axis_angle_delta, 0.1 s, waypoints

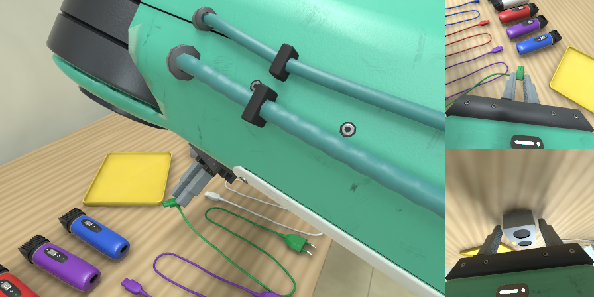R 666 -402 25, -10 49 -87, -98 -18 1, 72. L 570 -80 85, 45 57 -69, 74 -67 -7, 15. Camera 347 295 439, 31 -80 -51, -93 -37 1

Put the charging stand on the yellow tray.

right position: -0.1 0.0 -0.6; rotation: -0.16 -0.51 -0.85 0.1
left position: 0.0 0.0 0.0; rotation: 0.62 0.11 0.78 0.2; gripper: 0.0
